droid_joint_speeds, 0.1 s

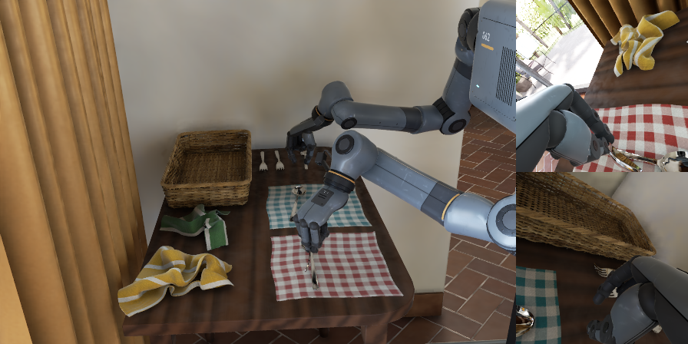R joints -4 28 -12 115 -4 -82 57, 505 -347 70, 0 0 -100, 79 -61 0, 10, tips 17 28 123, 25 65 124, 6 44 74, -13 40 66. L joints 24 29 -52 106 -1 -99 94, 532 125 61, 1 0 -100, -78 -63 -1, 0, tips 14 -41 123, 23 -47 124, 6 -45 63, -14 -43 56. Torso joints 659. Base. Camera 646 1064 648, -1 -92 -40, -100 3 -4

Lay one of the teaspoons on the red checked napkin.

[-0.19, 0.22, 0.39, 0.00, 0.43, 0.30, -0.40, 0.89, 0.000, 0.000, 0.000, 0.000, 0.000, 0.000, 0.000, 0.000, 0.000, 0.000, 0.000, 0.000, 0.10, -0.36, -0.06, -0.30, -0.12, -0.27, 0.32, 1.00, 0.000, 0.000, 0.000, 0.000, 0.000, 0.000, 0.000, 0.000, 0.000, 0.000, 0.000, 0.000, 0.000, 0.000, 0.000, 0.00]
